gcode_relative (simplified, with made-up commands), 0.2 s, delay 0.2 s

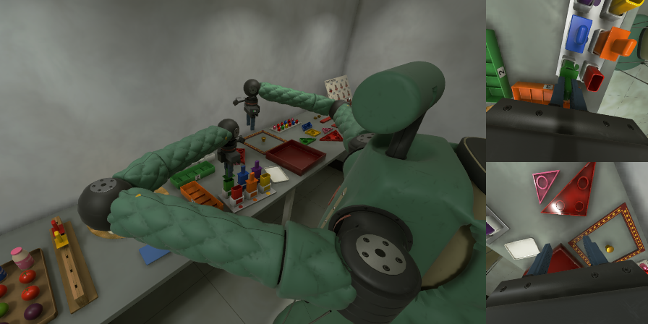R 662 -539 1001, 0 0 -100, 68 -73 0, 60. L 590 -160 934, 0 0 -100, -89 46 0, 11. Base. Camera 180 552 1515, 37 -76 -54, -90 -44 2

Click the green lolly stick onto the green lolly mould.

T1 G91 G1 X-0.5 Y0.2 Z0.4
T2 G91 G1 X-0.6 Y-0.6 Z-9.2 A0.0 B0.0 C0.0 S6.5
